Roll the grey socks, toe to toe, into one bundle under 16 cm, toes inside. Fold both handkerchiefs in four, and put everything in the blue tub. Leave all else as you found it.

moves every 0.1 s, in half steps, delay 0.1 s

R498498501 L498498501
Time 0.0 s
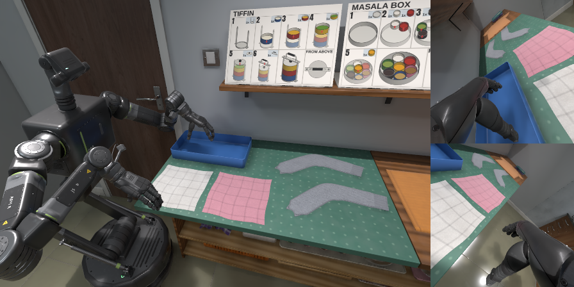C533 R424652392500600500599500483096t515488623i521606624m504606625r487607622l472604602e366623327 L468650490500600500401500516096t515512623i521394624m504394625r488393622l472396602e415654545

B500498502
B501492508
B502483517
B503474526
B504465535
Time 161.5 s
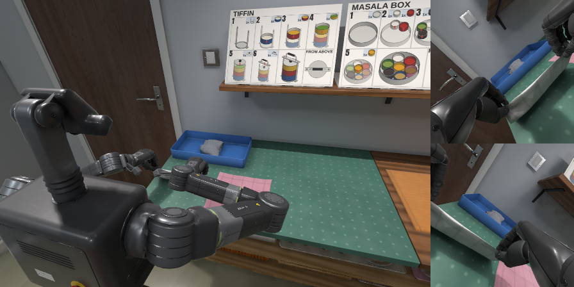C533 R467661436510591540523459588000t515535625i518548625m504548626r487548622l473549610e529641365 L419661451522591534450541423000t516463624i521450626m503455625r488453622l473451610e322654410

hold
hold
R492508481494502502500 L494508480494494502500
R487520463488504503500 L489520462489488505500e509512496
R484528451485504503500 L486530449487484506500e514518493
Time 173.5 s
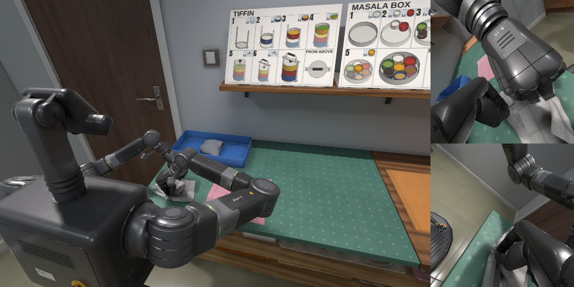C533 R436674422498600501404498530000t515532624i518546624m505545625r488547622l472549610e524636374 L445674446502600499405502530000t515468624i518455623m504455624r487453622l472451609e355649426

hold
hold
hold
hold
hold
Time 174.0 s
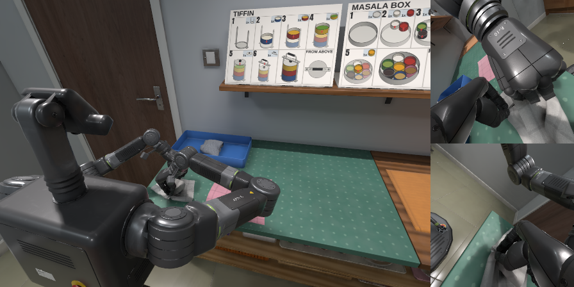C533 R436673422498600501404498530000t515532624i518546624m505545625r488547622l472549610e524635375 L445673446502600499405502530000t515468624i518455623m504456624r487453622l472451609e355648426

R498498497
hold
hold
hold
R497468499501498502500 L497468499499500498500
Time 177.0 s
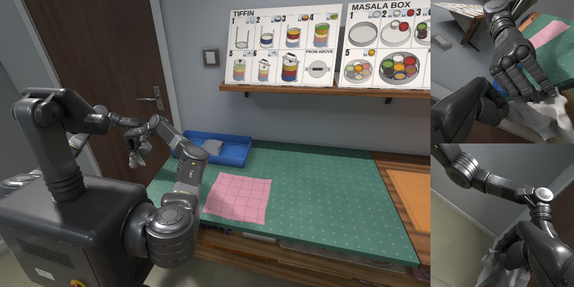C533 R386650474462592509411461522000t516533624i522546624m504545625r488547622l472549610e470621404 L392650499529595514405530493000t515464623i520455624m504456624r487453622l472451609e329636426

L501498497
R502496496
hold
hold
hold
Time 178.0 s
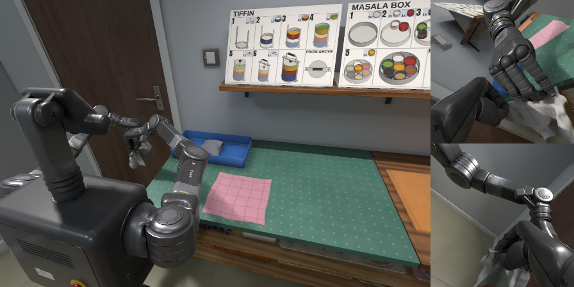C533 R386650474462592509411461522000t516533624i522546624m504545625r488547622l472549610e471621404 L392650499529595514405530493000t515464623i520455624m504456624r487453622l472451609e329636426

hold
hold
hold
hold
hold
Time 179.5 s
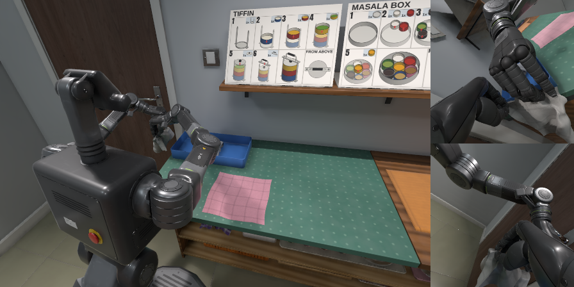C533 R408650507464592515415461536000t516533624i522546624m504546625r488547622l472549610e480621422 L418650530530595509405530508000t515464623i520455624m504456624r487453622l472451609e343636466

hold
hold
R502502503500500500500
hold
R502498499
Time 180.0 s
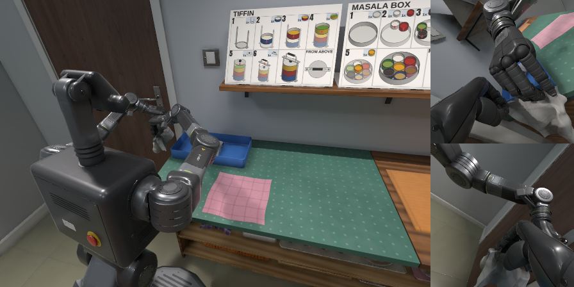C533 R408650505464592515415461536000t516533624i522546624m504546625r488547622l472549610e480621423 L418650529530595509405530508000t515464623i520455624m504456624r487453622l472451609e344636467

hold
hold
hold
hold
hold
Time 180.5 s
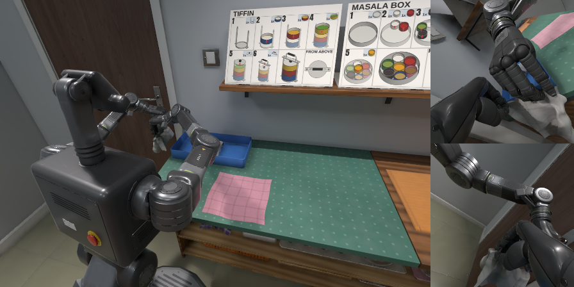C533 R408650506464592515415461536000t516533624i522546624m504546625r488547622l472549610e480621423 L418650529530595509405530508000t515464623i520455624m504456624r487453622l472451609e344636467

hold
hold
hold
hold
hold
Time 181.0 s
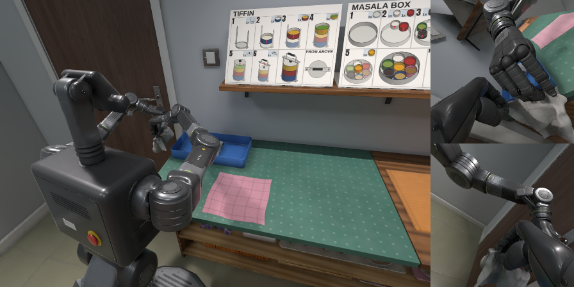C533 R408650506464592515415461536000t516533624i522546624m504546625r488547622l472549610e480621423 L418650529530595509405530508000t515464623i520455624m504456624r487453622l472451609e344636467

hold
hold
hold
R527506497501500502500e517500496 L527504497501504504500
R553514496502500503500e536498493 L555512497502508506500
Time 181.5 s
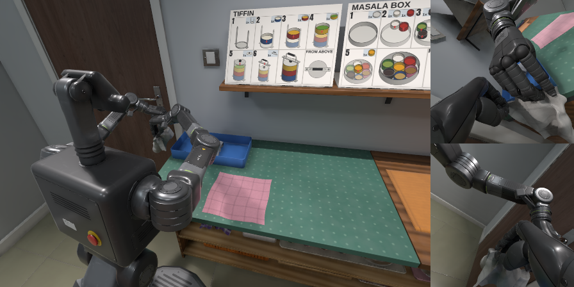C533 R408650506464592515415461536000t516533624i522546624m504546625r488547622l472549610e480621423 L418650529530595509405530508000t515464623i520455624m504456624r487453622l472451609e344636467

R573520497e546498486 L576518495501512509500
R574520496502502506500e542504487 L577520497502512511500
R570522494e538514485 L573522495502510511500
R569526492501500504500e534522482 L569524492504508509500
R567530489e530526480 L569530488503506512500
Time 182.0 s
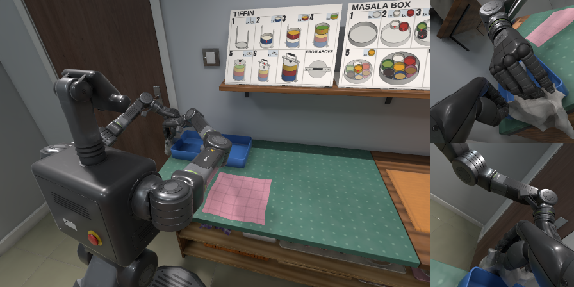C533 R425655506461591517417458536000t516533624i522546624m504546625r488547622l472549610e491622419 L435655529524597508404522517000t515464623i520455624m504456624r487453622l472451609e358633471

R568532486501500502500e532526479 L568532486503506512500
R564536481e532526479 L567534482504504514500
R564540477e532526476 L565536479504502514500
R561538476e528524477 L564536477504500514500
R562536478e528522477 L564536477503498512500
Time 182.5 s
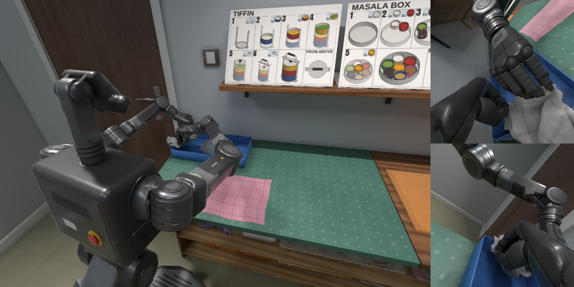C533 R441665502460590517417457536000t516533624i522546624m504545625r488547622l472549610e500628414 L451665525513599509403511521000t515464623i520455624m504455624r487453622l472451609e372632471

R562534478e526520478 L566534476503498512500
R562530478e526518478 L564530477502500511500
R556524480e521514481 L558522479503500508500
R546520482e514510486 L546518482503500508500
R526510488 L526510488
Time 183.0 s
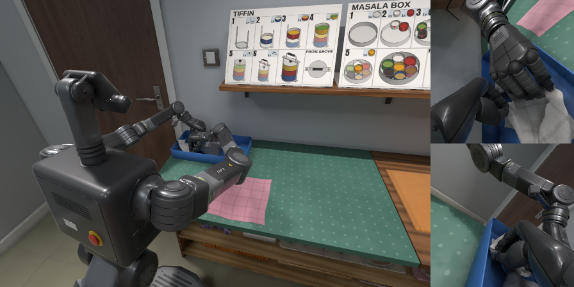C533 R455673498460590517417457536000t516533624i522546624m504545625r488547622l472549610e507633408 L466673521504599511402501521000t515464623i520455624m504455624r487453622l472451609e386631469

hold
L499498498
hold
hold
hold
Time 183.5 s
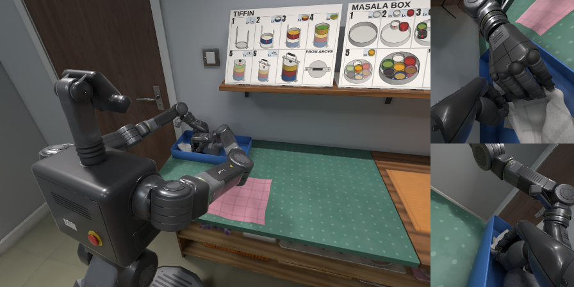C533 R458674497460590517417457536000t516533624i522546624m504545625r488547622l472549610e508633407 L468674520502599512402500521000t515464623i520455624m504455624r487453622l472451609e390630468

hold
R490470499500498500500 L489470498501502497500
R481440500500496500500 L477440498499504496500
R470414498500494500500 L467414498500504493500
R467410493 L465410494498504494500
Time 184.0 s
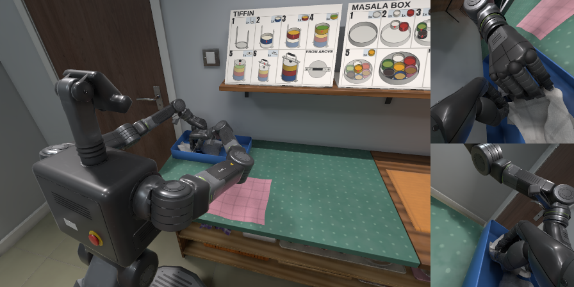C533 R455667497460590517417457534000t516533624i522546624m504545625r488547622l472549610e508631408 L465667520504599512403502522000t515464623i520455624m504455624r487453622l472451609e387629469

R465408490499498498500e508452509 L463410488497502492500
R466408484e513448508 L464408485497502492500
R466408477498500497500e516446502 L464412478496502493500
R466412467498502494500e521446496 L467412469494504494500
R472420454495506489500 L480422451492508498500
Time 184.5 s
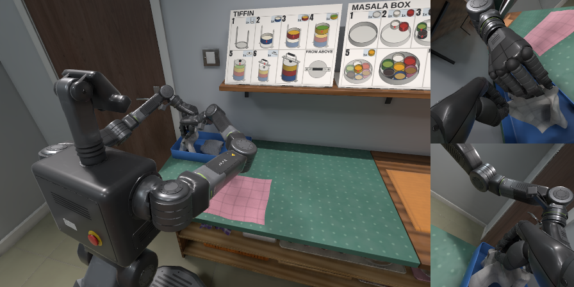C533 R447645494462591515415459534000t516533624i522546624m504545625r488547622l472549610e512620409 L457645517511599509403508524000t515464623i520455624m504455624r487453622l472451609e377625472

R480430441493510486500 L491430436490512499500
R489442433493512486500 L501444430488512503500
R496456436493512486500 L506454433488512503500
R497468445494510487500 L507466442489512502500
R497474459495506489500e515454483 L506476455492510503500
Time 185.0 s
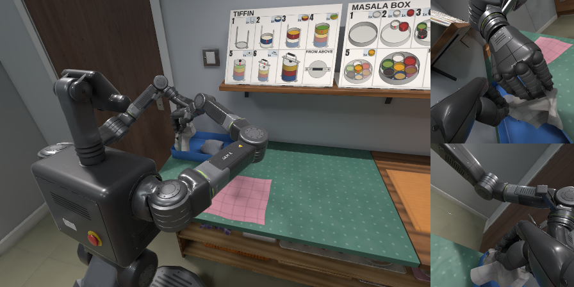C533 R444632482473595513414470542000t516533624i522546624m504546625r488547622l472549610e520605403 L456632504511599501406510531000t515464623i520455624m504455624r487453622l472451609e375622473

R498484475497504495500 L502486474
hold
hold
L501498497
hold
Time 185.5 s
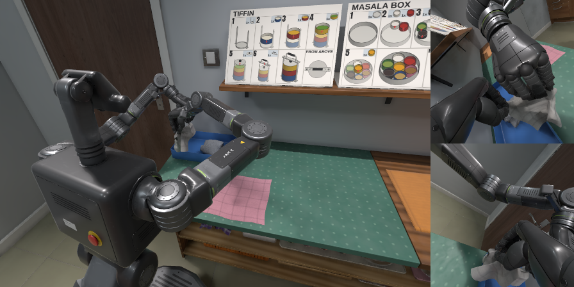C533 R444629476477597512415475546000t517533624i522546624m504546625r488547622l472549610e523599401 L456629498509600497407510535000t515464623i520455624m504455624r487453622l472451609e376622473

hold
hold
B498499501
B489495506
B475490512
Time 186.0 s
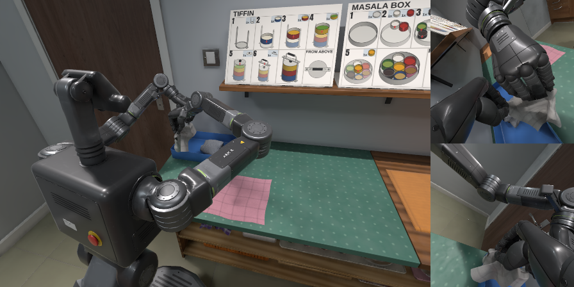C533 R444629476477597512415475546000t517533624i522546624m504546625r488547622l472549610e523599401 L456629498510599497407510535000t515464623i520455624m504455624r487453622l472451609e376622473

L498492489500500500500 B460484519
R499490484502500499500 B451480524
B447478526
R503500501 B449478525
B457481521
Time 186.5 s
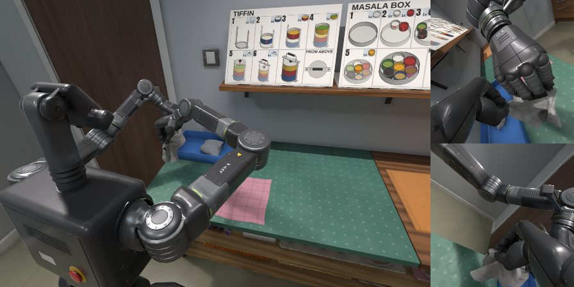C533 R434628455477597510412475539000t516533624i522546624m504546625r488547622l472549610e519598386 L445628478510599498405510528000t515464623i520455624m504455624r487453622l472451609e366622449

B469487516
B483493508
hold
hold
hold
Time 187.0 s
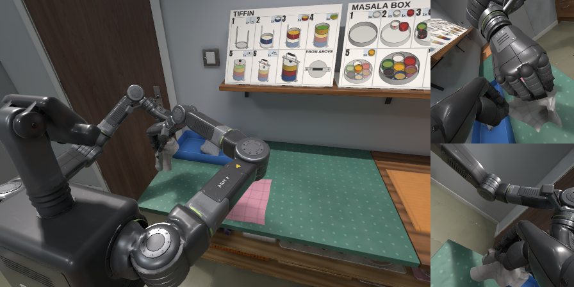C533 R429629442476597509410475535000t516533624i522546624m504546625r488547622l472549610e516599377 L439629465510599498403510524000t515464623i520455624m504455624r487453622l472451609e362622431

hold
hold
hold
hold
hold
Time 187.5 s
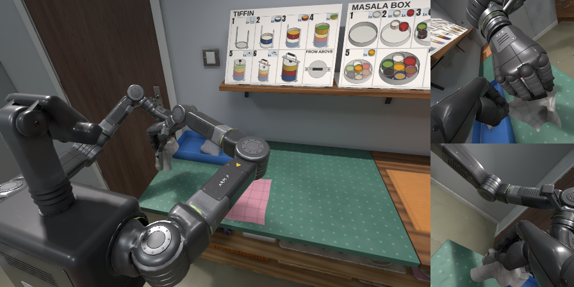C533 R429629442477597509410475535000t516533624i522546624m504546625r488547622l472549610e516599377 L439629465510599498403510524000t515464623i520455624m504455624r487453622l472451609e362622431

hold
hold
hold
hold
hold
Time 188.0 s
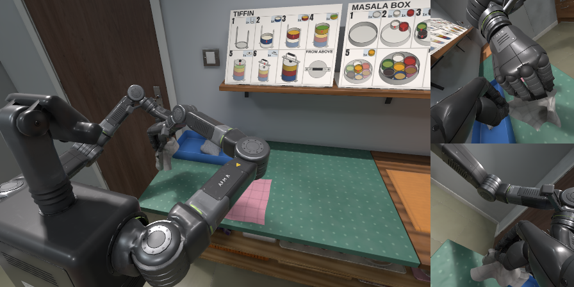C533 R429629442477597509410475535000t516533624i522546624m504546625r488547622l472549610e516599377 L439629465510599498403510524000t515464623i520455624m504455624r487453622l472451609e362622431

hold
hold
hold
hold
hold
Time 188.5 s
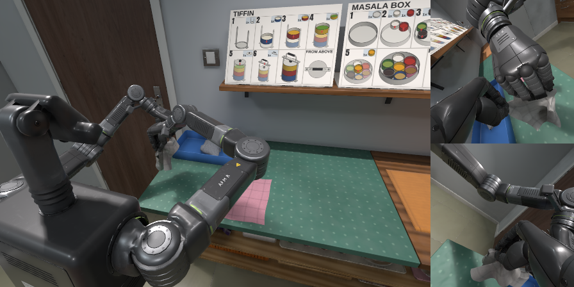C533 R429629442477597509410475535000t516533624i522546624m504546625r488547622l472549610e516599377 L439629465510599498403510524000t515464623i520455624m504455624r487453622l472451609e362622431

hold
hold
hold
hold
R508524494499500496500 L508524494501500502500
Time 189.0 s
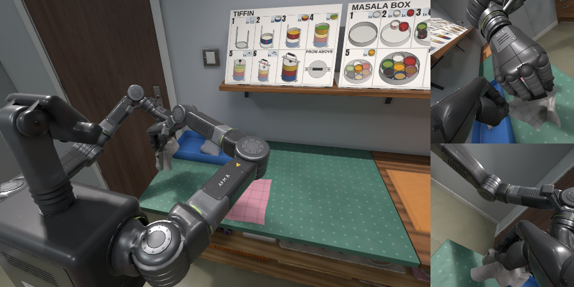C533 R429629442477597509410475535000t516533624i522546624m504546625r488547622l472549610e516599377 L439629465510599498403510524000t515464623i520455624m504455624r487453622l472451609e362622431

R515550490496500491500 L515550490501500504500
R520568487495500489500 L524570486502500506500
R524566486495500489500 L529568486502500506500
R533564485498500489500e516516487 L538564485502500506500
R543560481498500489500 L544560483502500506500
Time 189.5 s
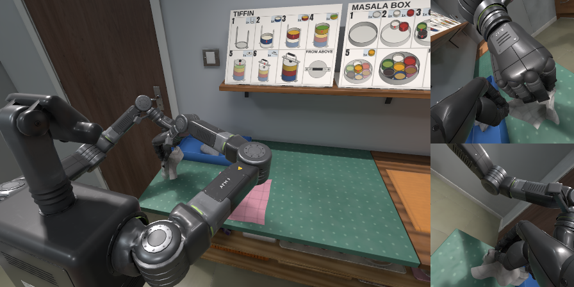C533 R433642440484598506408483536000t516533624i522546624m504546625r488547622l472549610e518603376 L444642463506600498403506524000t515464623i520455624m504455624r487453622l472451609e363627430

R553550482497500492500 L554550481503500505500
R558546479497500495500 L558546479503500505500
R557546481498500494500 L558544479503500505500
R553550482498500494500 L553550482501500504500
R533558488497500492500e511518488 L536558486
